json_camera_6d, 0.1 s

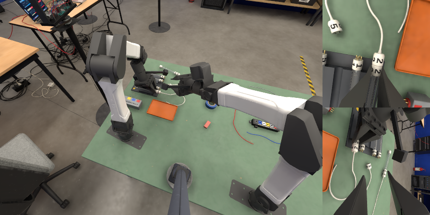R 56 -115 662, -35 -30 89, -9 -93 -34, 42. L -34 -97 783, 26 62 75, -31 78 -54, 17. Camera 1433, 0 -55 -83
{"right": {"position": [0.056, -0.115, 0.662], "rotation": [-0.934, 0.199, -0.297, -0.089, -0.934, -0.345], "gripper": 0.042}, "left": {"position": [-0.034, -0.097, 0.783], "rotation": [0.914, 0.097, -0.393, -0.315, 0.782, -0.538], "gripper": 0.017}}

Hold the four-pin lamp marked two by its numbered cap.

{"right": {"position": [0.056, -0.115, 0.662], "rotation": [-0.934, 0.199, -0.297, -0.089, -0.935, -0.345], "gripper": 0.042}, "left": {"position": [-0.034, -0.104, 0.766], "rotation": [0.921, 0.072, -0.382, -0.287, 0.788, -0.544], "gripper": 0.007}}
